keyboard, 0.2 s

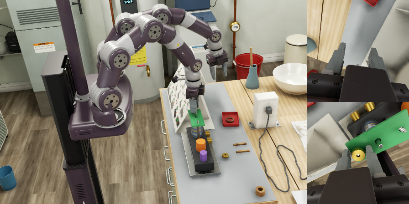R 99 942 1400, 0 100 0, -29 0 -96, 34. L 247 929 1658, 12 99 1, -96 12 -24, 51. Base. Camera 1131, -5 54 84, 100 9 0

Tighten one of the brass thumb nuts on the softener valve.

R> q24
